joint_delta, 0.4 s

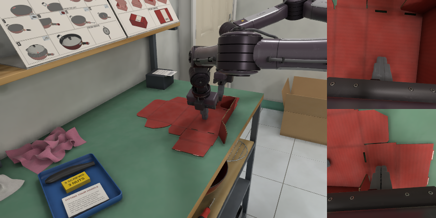R joints 99 31 -114 80 -65 16 138, 557 -150 35, 0 16 -99, 6 -99 -16, 0. L joints 91 19 -107 74 -56 15 62, 562 6 17, 2 -35 -94, -100 -5 0, 0. Torso joints 715. Base. Camera 207 863 512, 49 -75 -44, -85 -52 -5

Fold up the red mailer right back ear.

R470330401195481598384505 L487494493490509496496500 T504 B500500500
